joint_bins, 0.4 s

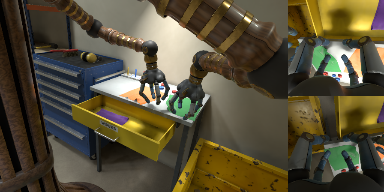R joints 70 65 -111 113 63 -71 -4, 568 -263 928, 8 20 -98, 60 78 20, 66, tips 0 -43 179, 43 0 179, 0 43 179, -42 0 179. L joints 25 61 -104 105 52 -75 52, 560 -85 930, 13 -17 -98, -82 53 -20, 66, tips 0 43 178, 43 0 179, 0 -42 178, -43 0 178. Torso joints 508. Base. Camera -140 -637 1342, 67 62 -41, 70 -71 8

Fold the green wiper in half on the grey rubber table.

100 130 146 91 153 126 98 86 128 128 128 128 128 128 128 128 128 128 128 128 122 128 140 104 138 132 123 86 128 128 128 128 128 128 128 128 128 128 128 128 129 128 128 128
